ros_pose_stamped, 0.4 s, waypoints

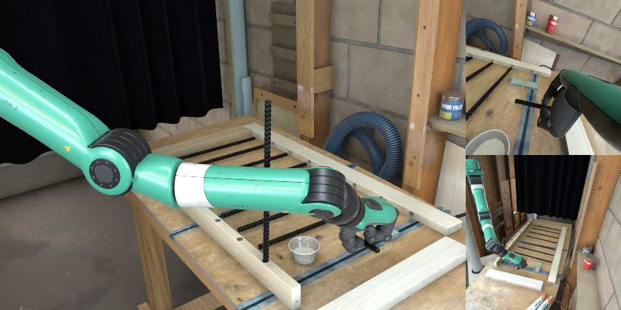R 209 -784 927, 30 5 -95, 53 -84 12, 0, tips 24 44 133, 28 69 136, 9 54 80. Camera -645 -738 1513, 88 23 -41, 22 -97 -7
pose: {position: {x: 0.2086, y: -0.7840, z: 0.9265}, orientation: {x: 0.946, y: 0.285, z: 0.150, w: 0.018}}
gripper: {position: 0.0000}
thumb: {thumb_x: 0.0243, thumb_y: 0.0437, thumb_z: 0.1330}
index: {index_x: 0.0277, index_y: 0.0693, index_z: 0.1355}
middle: {middle_x: 0.0086, middle_y: 0.0541, middle_z: 0.0802}

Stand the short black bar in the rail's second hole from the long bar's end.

pose: {position: {x: 0.1913, y: -0.7900, z: 0.9595}, orientation: {x: 0.946, y: 0.287, z: 0.151, w: 0.015}}
gripper: {position: 0.0002}
thumb: {thumb_x: 0.0252, thumb_y: 0.0532, thumb_z: 0.1290}
index: {index_x: 0.0293, index_y: 0.0598, index_z: 0.1305}
middle: {middle_x: 0.0086, middle_y: 0.0556, middle_z: 0.0789}
